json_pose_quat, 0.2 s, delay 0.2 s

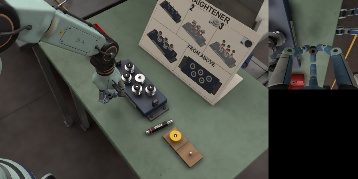R 430 -12 60, 0 0 -100, -77 64 0, 20, tips 0 -18 146, 16 9 146, -15 9 145. Base. Camera 108 -456 876, 41 40 -82, 70 -72 -1
{"arm": {"position": [0.430, -0.012, 0.060], "rotation": [0.002, -0.426, 0.905, -0.001], "gripper": 0.020, "thumb": [0.000, -0.018, 0.146], "index": [0.016, 0.009, 0.146], "middle": [-0.015, 0.009, 0.145]}, "base": [0.000, 0.000, 0.000]}

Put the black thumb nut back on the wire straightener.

{"arm": {"position": [0.497, -0.023, 0.107], "rotation": [0.000, -0.521, 0.854, 0.001], "gripper": 0.006, "thumb": [0.000, -0.011, 0.143], "index": [0.007, 0.003, 0.141], "middle": [-0.008, 0.004, 0.142]}}
